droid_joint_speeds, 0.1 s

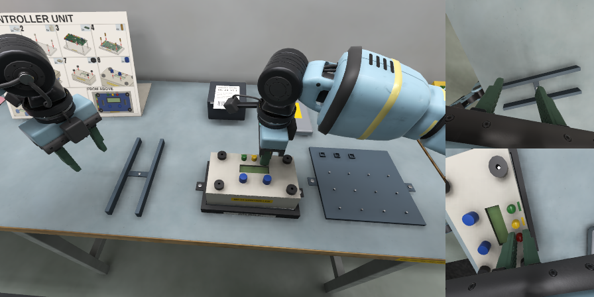R joints 112 22 -86 92 84 -92 -19, 517 -70 887, 0 0 -100, 100 -2 0, 11. L joints 134 61 -109 111 -85 83 -70, 471 319 917, -1 0 -100, 87 -48 -1, 55. Torso joints 393. Base. Head 4 50. Camera 197 6 1292, 64 5 -77, 7 -100 0

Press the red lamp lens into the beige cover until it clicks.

[0.00, 0.01, 0.01, -0.01, 0.01, 0.00, -0.01, 0.80, 0.00, 0.00, 0.00, 0.00, 0.00, 0.00, 0.00, 0.50, 0.000, 0.000, 0.000, 0.00, 0.00, 0.00]
